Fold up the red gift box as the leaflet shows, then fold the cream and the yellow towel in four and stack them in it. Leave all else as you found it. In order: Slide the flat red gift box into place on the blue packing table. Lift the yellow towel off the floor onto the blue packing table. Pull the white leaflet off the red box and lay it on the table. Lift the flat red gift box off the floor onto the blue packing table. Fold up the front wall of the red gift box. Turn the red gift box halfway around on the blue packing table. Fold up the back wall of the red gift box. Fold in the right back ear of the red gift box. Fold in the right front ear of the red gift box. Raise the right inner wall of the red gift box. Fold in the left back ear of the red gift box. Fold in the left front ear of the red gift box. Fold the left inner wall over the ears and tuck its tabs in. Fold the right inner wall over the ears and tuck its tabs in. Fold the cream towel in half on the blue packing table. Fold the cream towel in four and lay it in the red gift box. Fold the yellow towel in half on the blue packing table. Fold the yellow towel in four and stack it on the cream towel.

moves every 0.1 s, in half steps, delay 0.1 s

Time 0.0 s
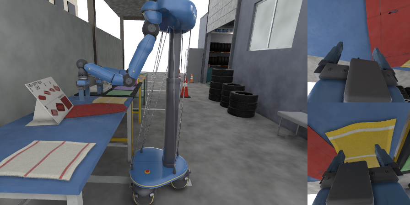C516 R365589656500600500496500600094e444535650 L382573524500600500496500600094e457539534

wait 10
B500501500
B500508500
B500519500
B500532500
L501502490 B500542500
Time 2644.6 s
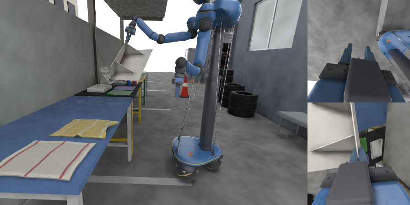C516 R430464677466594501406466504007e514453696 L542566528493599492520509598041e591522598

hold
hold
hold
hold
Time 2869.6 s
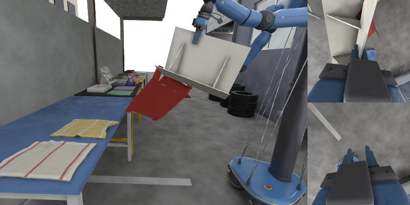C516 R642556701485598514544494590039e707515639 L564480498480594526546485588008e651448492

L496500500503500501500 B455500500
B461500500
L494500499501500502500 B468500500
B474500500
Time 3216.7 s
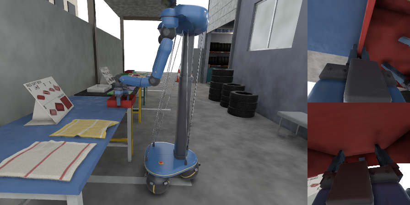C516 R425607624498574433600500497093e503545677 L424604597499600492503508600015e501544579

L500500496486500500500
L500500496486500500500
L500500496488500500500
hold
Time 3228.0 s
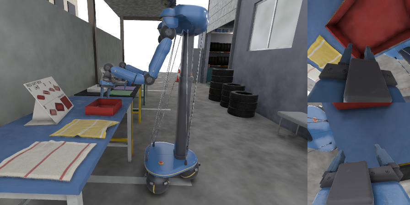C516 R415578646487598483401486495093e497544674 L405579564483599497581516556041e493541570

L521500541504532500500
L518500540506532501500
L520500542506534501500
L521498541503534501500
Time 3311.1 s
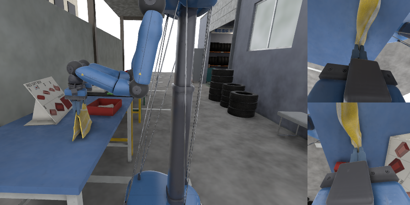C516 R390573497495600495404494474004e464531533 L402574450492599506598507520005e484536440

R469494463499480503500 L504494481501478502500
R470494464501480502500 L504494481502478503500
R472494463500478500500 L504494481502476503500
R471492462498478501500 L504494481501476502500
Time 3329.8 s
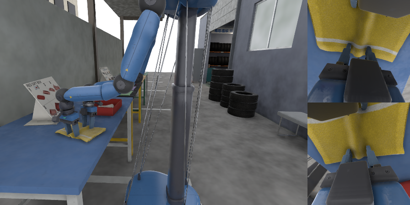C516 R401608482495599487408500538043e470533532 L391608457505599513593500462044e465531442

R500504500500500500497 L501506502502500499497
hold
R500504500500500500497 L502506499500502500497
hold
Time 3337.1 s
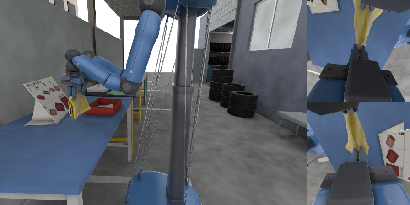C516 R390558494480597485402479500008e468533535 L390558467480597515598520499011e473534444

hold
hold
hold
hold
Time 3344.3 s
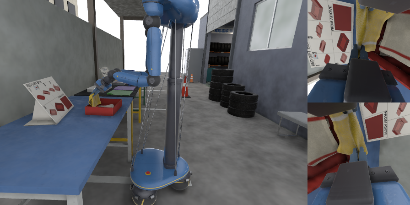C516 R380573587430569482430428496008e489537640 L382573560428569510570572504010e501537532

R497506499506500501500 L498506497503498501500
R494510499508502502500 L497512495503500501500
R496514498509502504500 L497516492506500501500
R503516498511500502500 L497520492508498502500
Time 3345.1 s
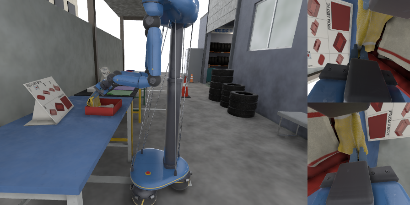C516 R382578586429569488432428489008e489537640 L382580559428567516569572511010e503537532

R525508506502502499500 L525510498501500502500
R523510507 L525510498
R522512505 L527510497
R522514505499500498500 L525512498499498498500
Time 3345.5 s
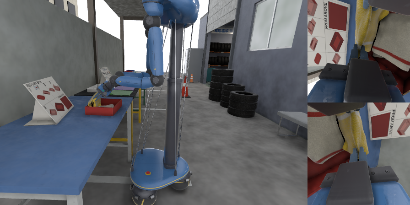C516 R388580586429570489431428489008e492537642 L388582559428567517569572511010e508536530

R523514507498500497500 L526512500
R523516507500500496500 L526512500496500498500
R520518506500502496500 L525514498495500496500
R520518506498502494500 L525516498496500493500
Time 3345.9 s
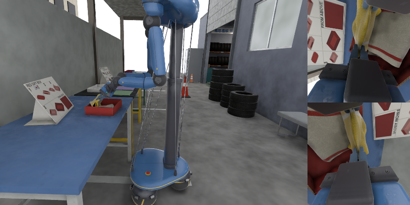C516 R392583587431571488429430490008e495537645 L393585559429568516570571510010e512536529

R520518506498500494500 L523518499497500492500
R518518505498500494500 L521516499497498492500
R515514505500502496500 L518514498497498495500
R510510505500502496500 L515510498497500495500
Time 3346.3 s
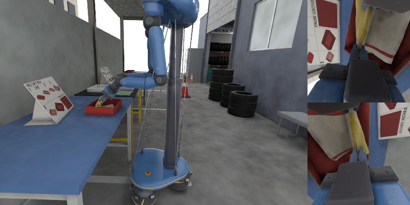C516 R396586587434574486427432492008e497537646 L397588560432572515573567509010e513535528

R508508505 L512508497
L508506497
R502504503 L503504498
hold
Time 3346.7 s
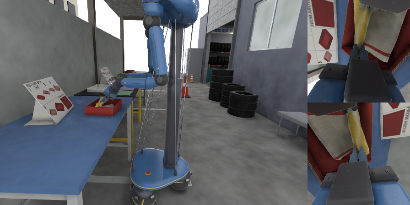C516 R398588587435575486426434492008e497537646 L399589560433573514575566508010e514535528

hold
R505502504503502498500 L505502497499500498500
R509504504502502496500 L508506497501500497500
R512506504504504495500 L512508497501502494500
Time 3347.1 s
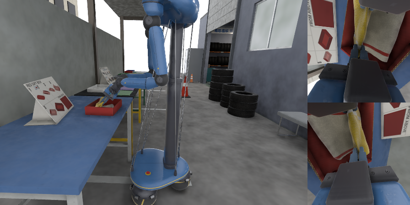C516 R399588587436575487425435492008e497537646 L400590560434574515575566508010e514535528

R518508505506506494500 L515510498503504493500
R525510506505506492500 L519512497503504493500
R528512506506506491500 L522516498502506492500
R528512506505506490500 L524516497502506489500
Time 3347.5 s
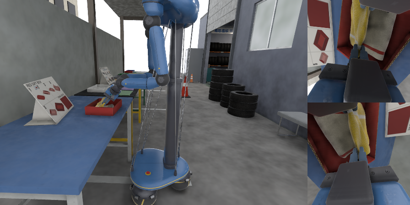C516 R403590588438578491422438493007e497537647 L403592560438576518578562507010e515535528

R529514505502508489500 L526516496501506487500
R529516505501508487500 L527516497500506488500
R529518505500506486500 L527516497497506488500
R527518505497506488500 L524514497493506485500
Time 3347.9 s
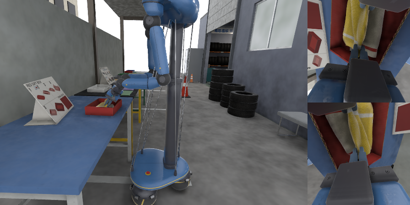C516 R409593588446584494416445497007e498537648 L409595560446581522583555503010e517534528

R527520505494508487500 L521514496490504485500
R522520505494506487500 L517512497490504488500
R518518505493504488500 L515510498491504489500
R513514506495504492500 L512506497492502491500
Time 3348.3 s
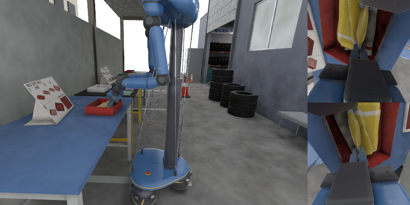C516 R414597588452587491412452503007e499537649 L412598560454587519588548497010e516535528

R510510505497504495500 L510504496494500494500
R508506505500502496500
R503504505 L502502496
hold
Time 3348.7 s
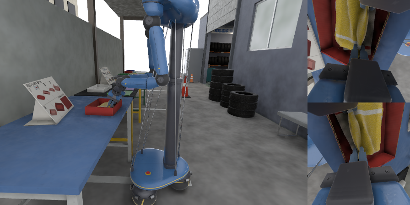C516 R415597588454588489411454504007e499537649 L413598560456588517589546496010e515535528

hold
hold
R500500500500500500500 L500500500500500500500
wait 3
R500500500500500500500 L500500500500500500500
hold
hold
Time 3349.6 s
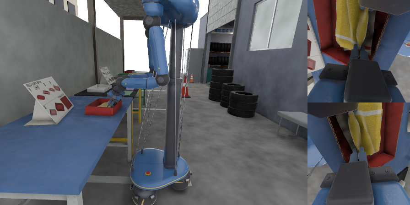C516 R415597588453588489412454504007e499537649 L413598561455588518589546496010e515535528

hold
R500500500500500500514 L500500500500500500512
hold
hold
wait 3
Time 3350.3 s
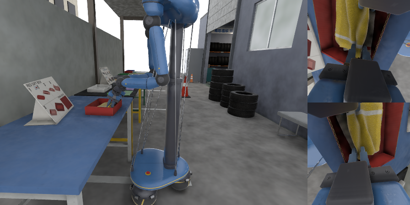C516 R415597588453588489412453504020e499537649 L413598561455588518589546496022e515535527

hold
hold
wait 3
R504500502501502497500 L502498496498500497500
R505498504500502493500 L506498494497500495500
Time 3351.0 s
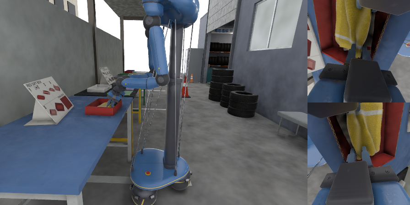C516 R415597588454588489411454504021e499537649 L413598560456588517589545496022e515535528

R507496503500500493500 L507494496498500494500
R507492500499500491500 L506490498499500491500
R508488502500500488500 L506488498498500489500
R507484500500500488500 L507486500500500488500
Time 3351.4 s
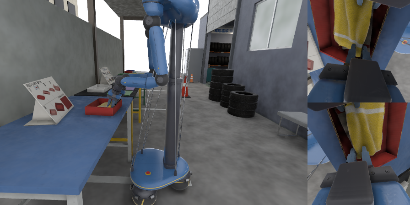C516 R416596588461591489408461505021e499537648 L415596560462591516592540495022e514535528

R506484498500500488500 L507484500500500488500
R504484500500500488500 L506482498500500488500
R504482500500500488500 L504482500500500488500
R504482500501500490500 L503482501500500488500
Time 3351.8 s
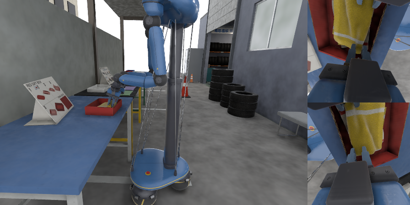C516 R418592588469594489405469505021e497537646 L416592559470594516595531495022e511536529

R503484501499500491500 L503484501499500491500
R500484500499500491500 L503484501499500491500
R497484499500500493500 L498482501499500491500
R496482500500500493500 L496482500500500493500
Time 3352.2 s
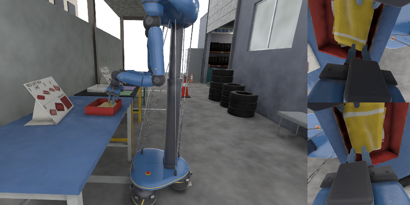C516 R418588588475596489403475505021e495537644 L416589560476596515597525495022e507536530

R498484501500500493500 L497484499500500493500
R497484499500500496500 L497484499
R497484499500502496500 L497484499500500496500
R498486501500502496500 L498488501500500496500
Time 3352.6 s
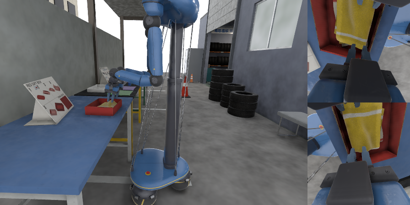C516 R417585588479597488402479505021e493537643 L416585560480597515598521495022e504537531

R498490501500500496500 L498492501500500496500
L498494501
R500496500 L500496500
R500498500 L500498500
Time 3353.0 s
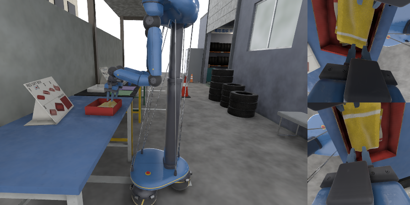C516 R417584588481597488402481505021e492537642 L415584560482597515598519495022e503537532

hold
hold
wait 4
L499500503
hold
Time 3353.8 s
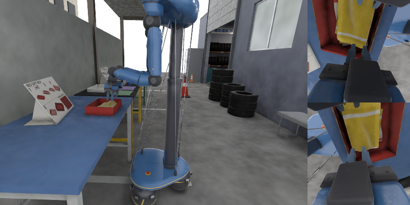C516 R417583588481597488402481505021e492537642 L415584560482597515598519495022e503537532

hold
hold
R500502500501500497500 L501498497
R499504503501500494500 L498496494
R496506505501500494500 L496494493
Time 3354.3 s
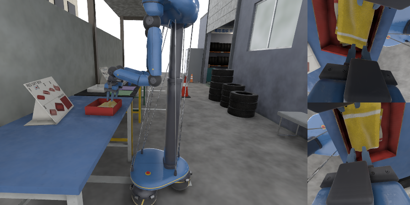C516 R417584588482598488402483505021e491537641 L415583560482597515598519495022e503537532

R497510507500500493500 L493492493499500498500
R497512507501498490500 L493492488
R495514508502498489500 L491490486
R494514509502500489500 L491490486502500499500
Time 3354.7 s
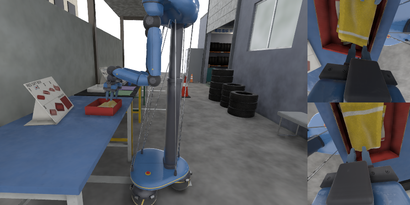C516 R416586590489599489401489504021e488537640 L414582557483597514598518495022e501537532

R495516508502500489500 L491490486
R493516504502500492500 L490490485499498498500
R492516503501500494500 L490490485
R494518502501500494500 L490490488
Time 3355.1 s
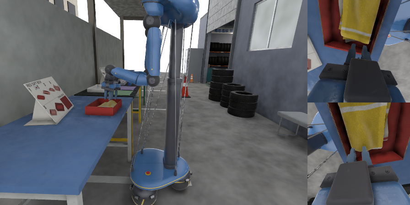C516 R414590591496599491400496504021e485537638 L412580554484598515598517496022e498537533

R493518500501500494500 L488490489
R491516501 L485492488501500497500
R491516501501500497500 L485494488
R493516500 L486494490499500498500
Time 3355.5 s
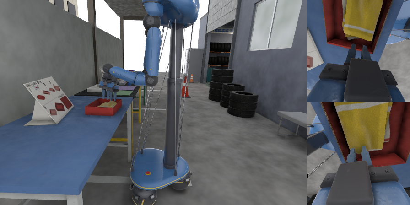C516 R413593591499600491400499504021e483537637 L409578552485598515599516496022e496537534

R491516501 L486494490499500498500
R491516501 L486494490
R490516499 L486494490501500497500
R488512500 L487494491
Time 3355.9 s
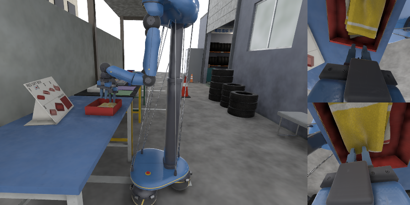C516 R411598591500600491400500504021e480536635 L406577549486598515599515496022e491537534

R489508502 L490496492
R491504501 L491496494
R493504500 L495498496
L498498497
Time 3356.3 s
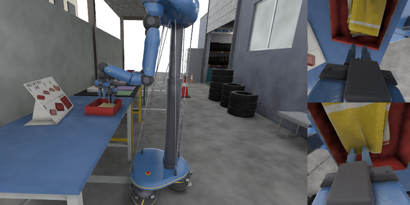C516 R409599591500600491400500504021e479536635 L403576548487598515599514496022e489537534

hold
R500500500 L500500500
hold
R500500500
R500498500
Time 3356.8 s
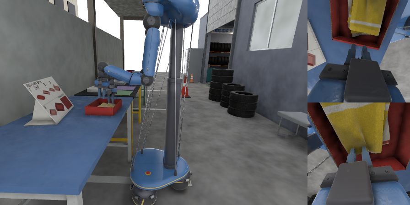C516 R408599591500600491400500504021e479536635 L403576547487598515599514496022e489537534

R500494500
R502490499
R502488499
R500484500
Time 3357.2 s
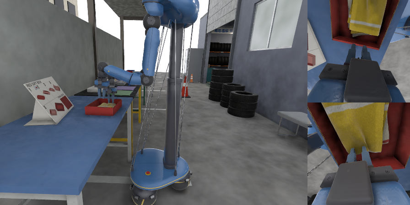C516 R409598591500600491400500504021e479536635 L403576547487598515599514496022e489537534

R500480500
R494480499502500499500
R490482499
R490484499503500501500
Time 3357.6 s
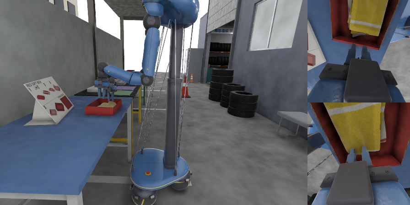C516 R408593591500600492400500504021e478536634 L403576547487598515599514496022e489537534

R492486498
R493490497
R497492499
R498496501
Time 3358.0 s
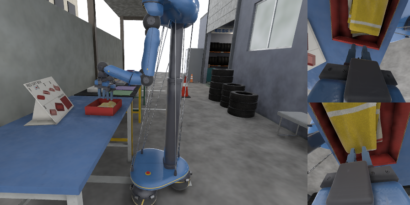C516 R406591591500600493400500504021e476536633 L403576547487598515599514496022e489537534

hold
hold
hold
R501490502499500503540 L502496496500500500540
R504480507500500504540 L504494491498500501540
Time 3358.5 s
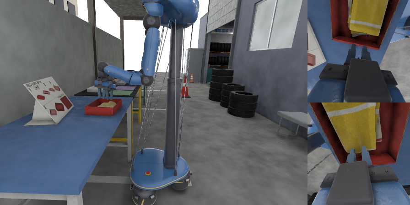C516 R406590591499600493400500504021e476536633 L403576547487598515599514496022e489537534

R505470511500500507540 L508492486498500504540
R505460516498500511540 L510488482499500506540
R511454529499500513540 L511484476499498506540
R513452539500500514540 L513484473497498507540
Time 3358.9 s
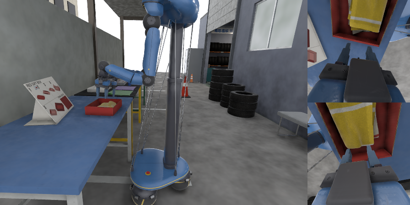C516 R407582595491599492400492504061e482537637 L405573543484598513598517496064e492537534

R515458550500500514532 L514484470498500508530
R518466558501500513500 L514482470498500508500
R519470559501500513500 L514482470498500508500
R518470558500500512500 L514484470498500508500
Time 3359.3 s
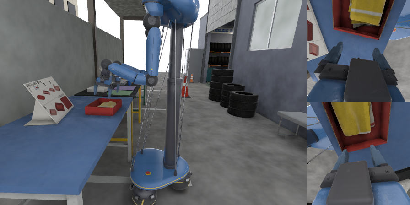C516 R411573607480598492402481504082e493537642 L408569536477597512597523496094e497537534

R518472558500500512500 L516484469497498507500
R518472558502500511500 L514482470497498507500
R516474551502500511500 L513486475497500507500
R512478542501500509500 L509488480499500506500
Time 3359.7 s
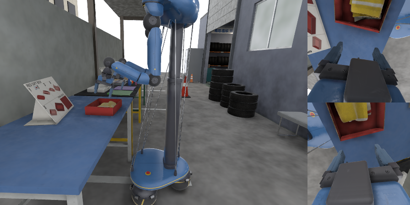C516 R415567619472596492404473504093e504536645 L411566530472595510596529496094e502537535

R508484531502500506500 L506490484498500504500
R506490520500500504500 L504494488
R503496512 L501498494
hold
